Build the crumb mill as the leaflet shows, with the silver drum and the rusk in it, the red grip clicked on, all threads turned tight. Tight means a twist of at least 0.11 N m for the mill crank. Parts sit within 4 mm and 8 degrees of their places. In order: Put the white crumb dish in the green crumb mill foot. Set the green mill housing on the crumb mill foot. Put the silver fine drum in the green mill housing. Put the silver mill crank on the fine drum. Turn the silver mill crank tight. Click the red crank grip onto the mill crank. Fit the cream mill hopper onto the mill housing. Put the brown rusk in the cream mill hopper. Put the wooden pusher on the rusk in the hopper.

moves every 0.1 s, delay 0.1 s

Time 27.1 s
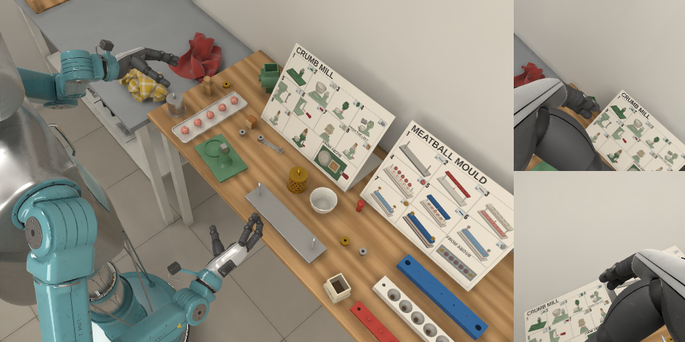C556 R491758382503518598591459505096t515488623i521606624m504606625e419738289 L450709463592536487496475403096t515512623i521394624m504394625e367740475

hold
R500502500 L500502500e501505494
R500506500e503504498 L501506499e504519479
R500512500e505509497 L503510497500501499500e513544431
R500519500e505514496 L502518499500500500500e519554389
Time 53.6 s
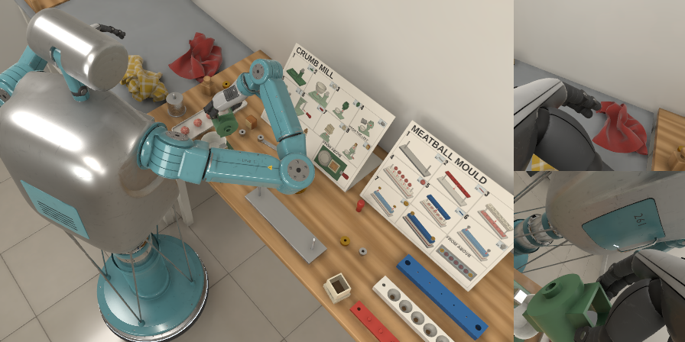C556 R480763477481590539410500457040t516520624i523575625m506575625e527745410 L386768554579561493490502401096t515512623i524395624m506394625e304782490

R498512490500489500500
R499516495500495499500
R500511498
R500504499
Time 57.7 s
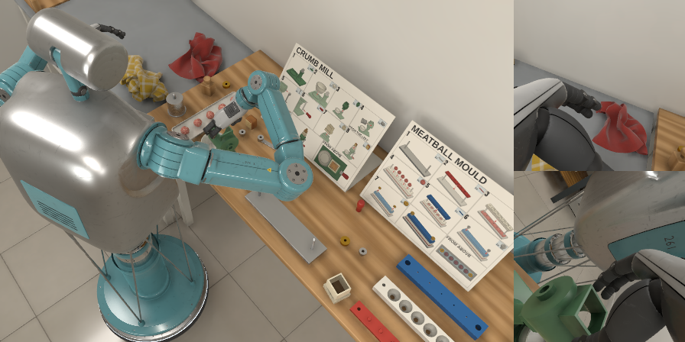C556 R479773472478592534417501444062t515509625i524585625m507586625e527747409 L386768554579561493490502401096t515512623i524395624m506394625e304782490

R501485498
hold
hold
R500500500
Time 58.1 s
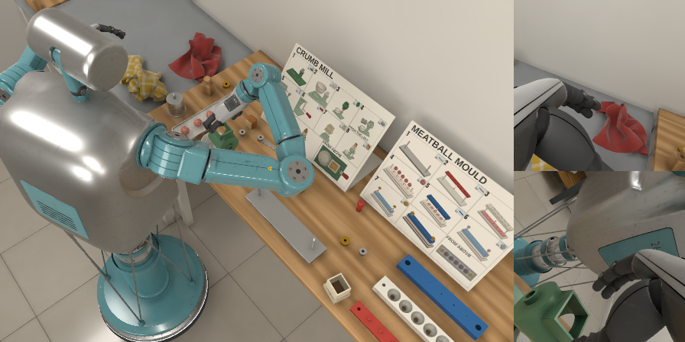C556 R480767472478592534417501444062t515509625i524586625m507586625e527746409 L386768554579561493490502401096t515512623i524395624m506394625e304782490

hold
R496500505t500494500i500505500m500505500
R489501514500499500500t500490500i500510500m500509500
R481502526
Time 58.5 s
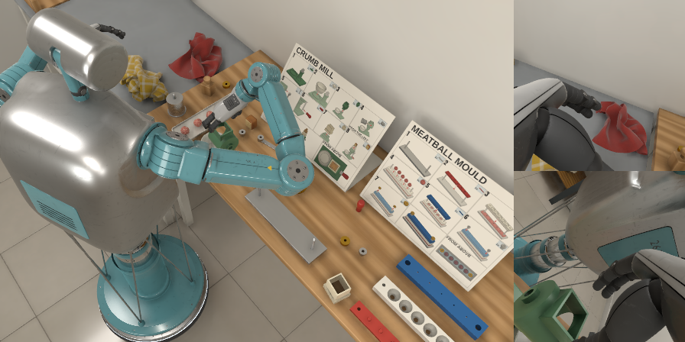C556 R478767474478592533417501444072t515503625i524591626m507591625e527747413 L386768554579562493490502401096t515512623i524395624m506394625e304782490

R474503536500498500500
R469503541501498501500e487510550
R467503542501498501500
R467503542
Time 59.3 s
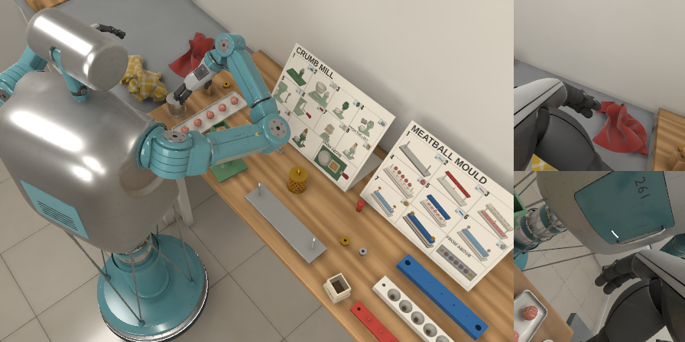C556 R452770508475591532421500439082t515498624i524595625m507595625e510752453 L386768554579562493490502401096t515512623i524395624m506394625e304782490

R468506542501499500500
R469512541501498500500
R471519539
R478529530502499501500e475503518
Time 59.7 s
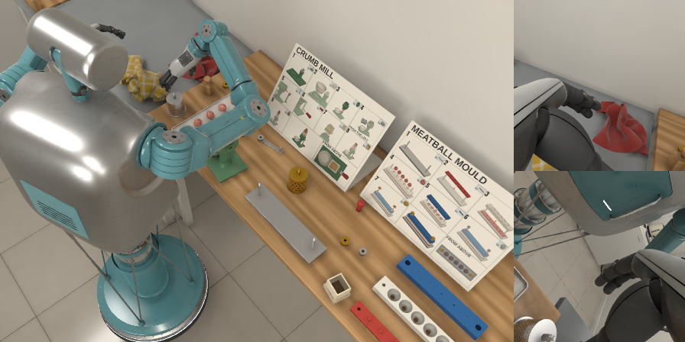C556 R438775524474591531422499437082t515498624i524595625m507595625e496751467 L386768554579562493490502401096t515512623i524395624m506394625e304782490

R488537517
R496538507501500500500
R500532502
R500521500
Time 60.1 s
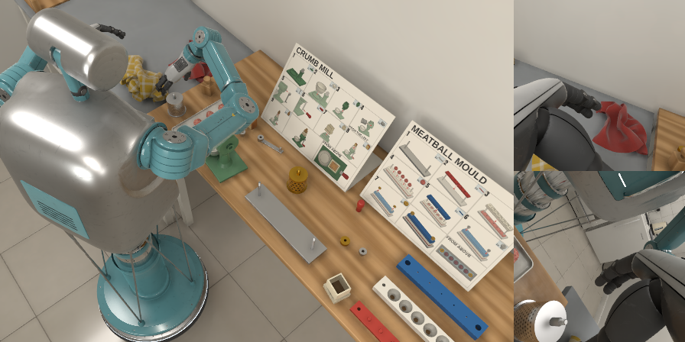C556 R435789529473591532423500436082t515498624i524595625m507595625e491756468 L386768554579562493490502401096t515512623i524395624m506394625e304782490

R500510499
hold
hold
R499509502
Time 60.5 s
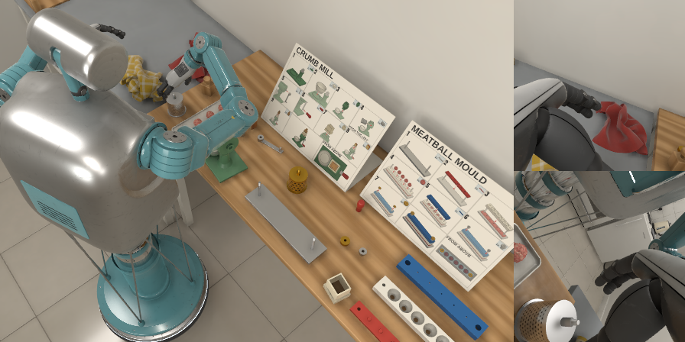C556 R435792529473591532423500437082t515498624i524595625m507595625e491757468 L386768554579562493490502401096t515512623i524395624m506394625e304782490

R498518504t501502500i500497500m500497500
R496526505t501503500i500498500m500498500
R496528506t501513501i500494501m499493500
R496526505t500501500i500499500m500499500
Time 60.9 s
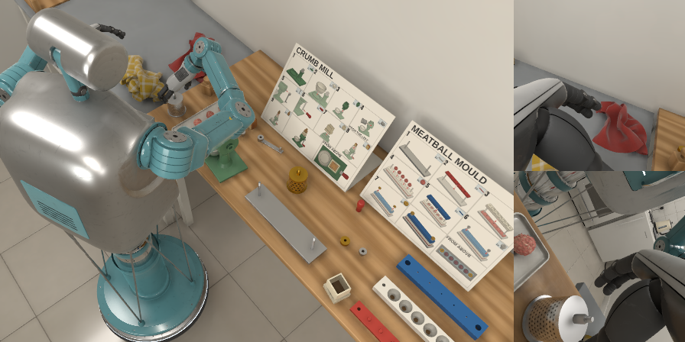C556 R434801531473591532423500436073t515503625i524592626m507591625e487760468 L386768554579562493490502401096t515512623i524395624m506394625e304782490

R497521504t500508500i500495500m500495500
R498517504t499496499i500501499m500502500
R496516503
R494513500i500502500
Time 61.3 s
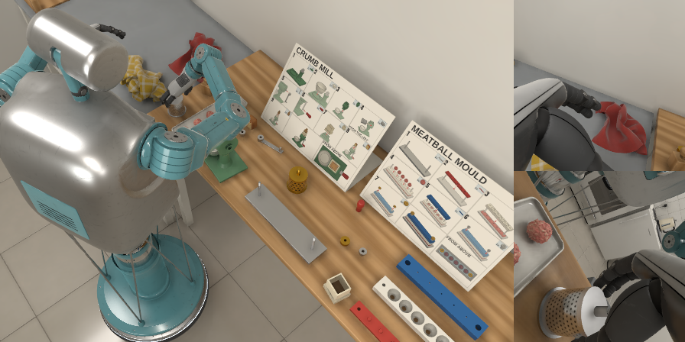C556 R434807533474591533422500437071t515504624i524591625m506591625e485761469 L387768554578562493490503401096t515512623i524395624m506394625e304782489

R499500501500500500500t500498500
hold
hold
hold
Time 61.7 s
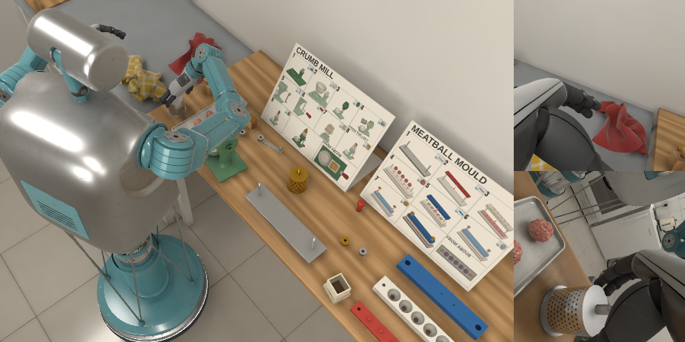C556 R435806533474591534422501437074t515502624i524591625m506592625e485761469 L386768554579562493490502401096t515512623i524395624m506394625e304782489

hold
R499500501500500500500e502497501
Re504494502
Re506491502
hold
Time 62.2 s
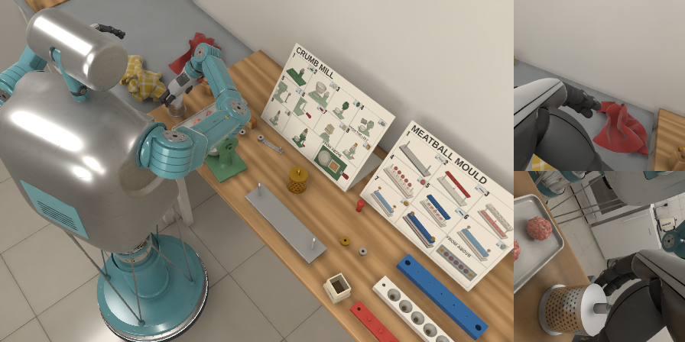C556 R434807533474591533422501437074t515502624i524591625m506592625e486759469 L386768554579561493490502401096t515512623i524395624m506394625e304782490

hold
hold
R500501500
L500500500
R500500500e503496501
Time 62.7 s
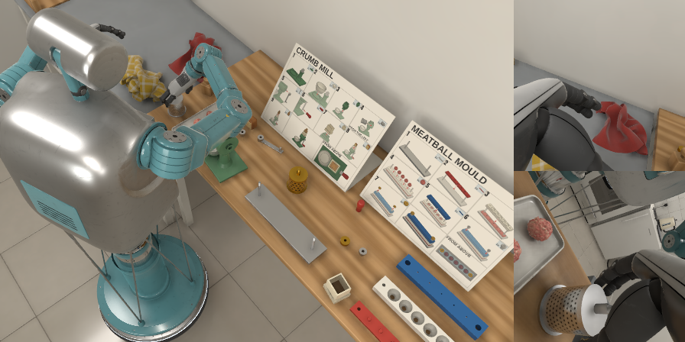C556 R434807533474590534422501437074t515502624i524591625m506592625e487759469 L386768554579561493490502401096t515512623i524395624m506394625e304782490

Re507488503
Re509481504
Re508479505
Re506479505
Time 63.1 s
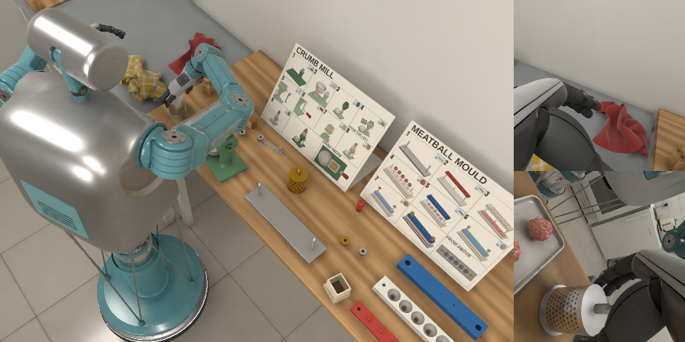C556 R434806533474591534422501437074t515502624i524591625m506592625e490752471 L386768554579561493490502401096t515512623i524395624m506394625e304782490

R500500500e505479505
Re504478506
Re502479506
Re501484504
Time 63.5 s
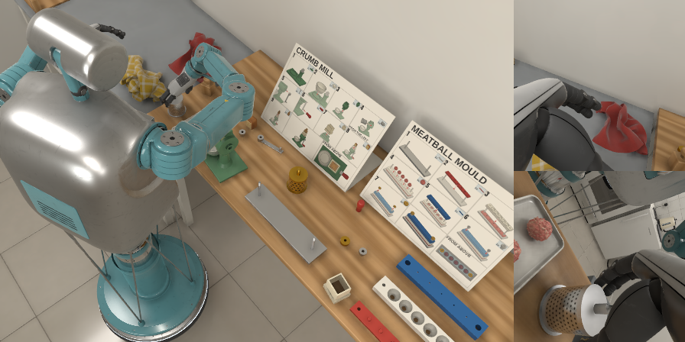C556 R434806533474591534422501437074t515502624i524591625m506592625e491743473 L386768554579561493490502401096t515512623i524395624m506394625e304782490

hold
hold
hold
R496502499
R493505498499499501500
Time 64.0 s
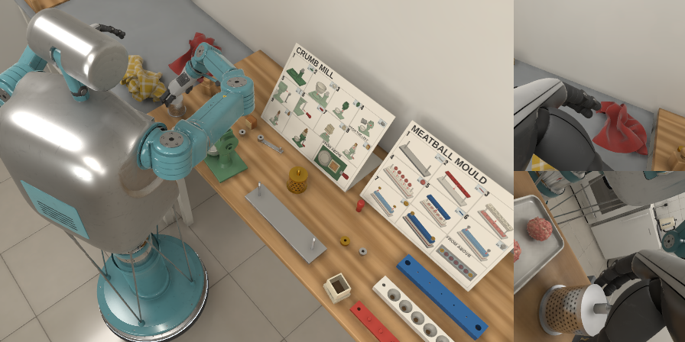C556 R434806533474590534422501437074t515502624i524591625m506592625e491742474 L386768554579561493490502401096t515512623i524395624m506394625e304782490

R494508498
R497510499
hold
hold
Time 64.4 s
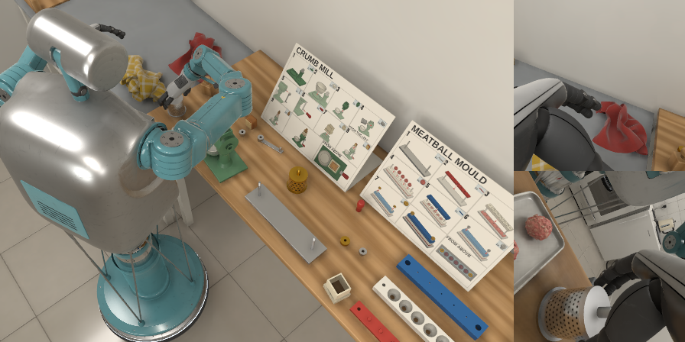C556 R432810533473591532423500436074t515502624i524591625m506592625e489744474 L386768554579561493490502401096t515512623i524395624m506394625e304782490

R501500500
Rt500505500i500495500m500495500
hold
Rt500505500i500496500m500495500
Rt500504500i500495500m500495500
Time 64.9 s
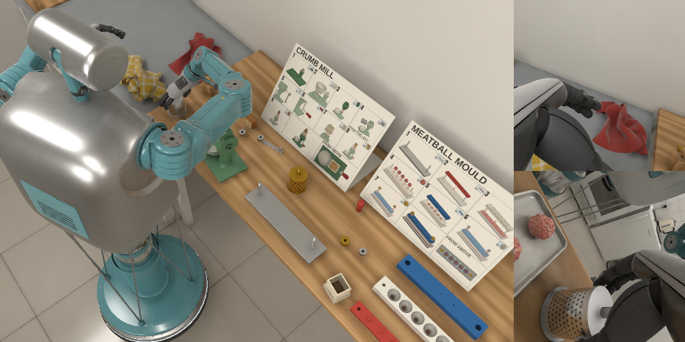C556 R432810533473591533423500436066t515506624i524587625m506587625e490744474 L386768554579561493490502401096t515512623i524395624m506394625e304782490

Rt500504500m500495500
Rt500504500i500495500m500495500
Rt500504500i500495500m500495500
Rt500504500i500495500m500495500
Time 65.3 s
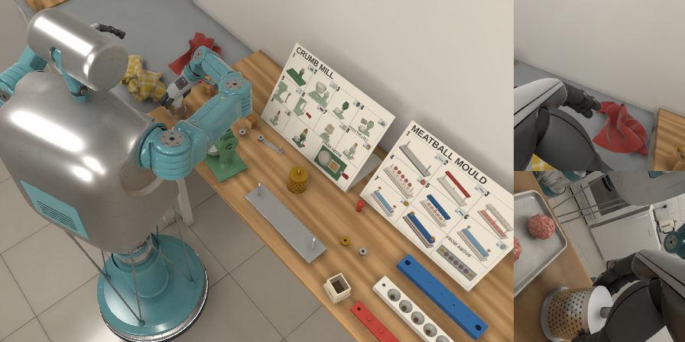C556 R432810532473591533423500436057t515510624i524582626m506582625e490744474 L386768554579561493490502401096t515512623i524395624m506394625e304782490

Rt500506500i500498500m500498500
Rt501518498i499493499m500493498
Rt502529495i499488499m500488497
Rt503531494i499486498m500487496
Rt503532493i499483497m500484496
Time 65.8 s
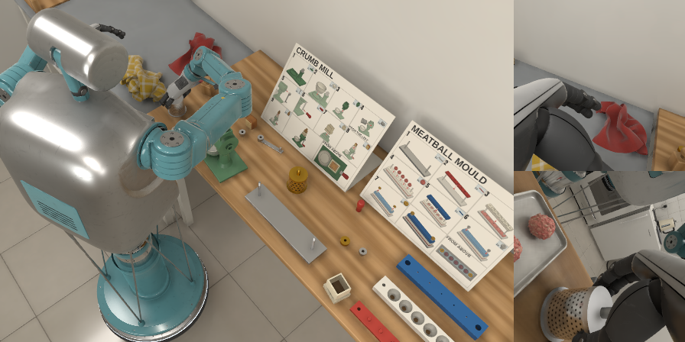C556 R432810533473591533423500436052t515513624i524581625m506580625e490744474 L386768554579561493490502401096t515512623i524395624m506394625e304782490

hold
hold
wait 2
R500487500
R500473500e507482500
